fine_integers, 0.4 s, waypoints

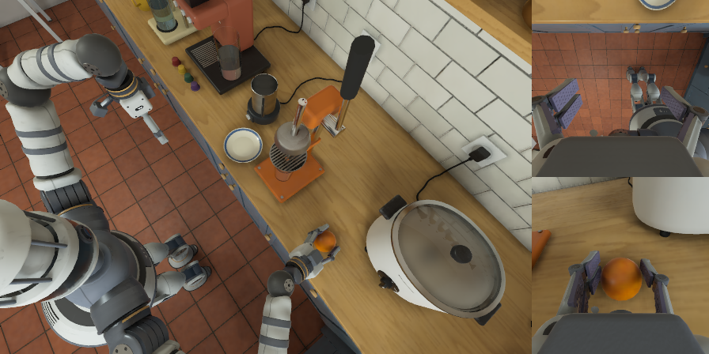R 577 -311 26, 87 0 -49, -6 -99 -12, 64. L 340 220 228, 0 0 -100, 0 -100 0, 120. Camera 366 -233 806, 21 25 -94, 80 -59 3
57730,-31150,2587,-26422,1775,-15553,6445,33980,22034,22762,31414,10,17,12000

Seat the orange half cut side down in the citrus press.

57637,-30739,3593,-26448,1764,-15535,6012,33988,22036,22761,31414,10,17,12000
